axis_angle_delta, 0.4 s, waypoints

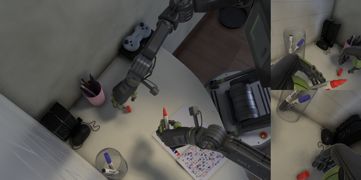R 626 100 79, -1 -2 -100, 87 49 -2, 36, tips 15 21 124, 21 72 126, 4 72 125, -12 73 122, -27 75 110. L 489 244 180, 16 -66 -73, -95 -31 7, 10, tips 12 -28 125, 28 -51 125, 9 -56 125, -10 -38 58, -21 -41 53. Camera 531 564 1259, 4 -40 -91, -99 12 -10

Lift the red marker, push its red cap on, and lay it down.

right position: 0.6 0.6 -0.5; rotation: 0.21 -0.26 0.94 1.1; gripper: 3.6; thumb: 0.0 0.0 0.0; index: 0.0 0.0 -0.1
left position: -0.2 1.0 0.9; rotation: -0.30 -0.43 -0.85 8.4; gripper: 0.0; thumb: 0.6 -3.4 -1.3; index: -0.9 1.6 -0.7; middle: -0.4 1.7 -0.9; ring: 0.0 0.0 0.0; little: 0.0 0.0 0.1
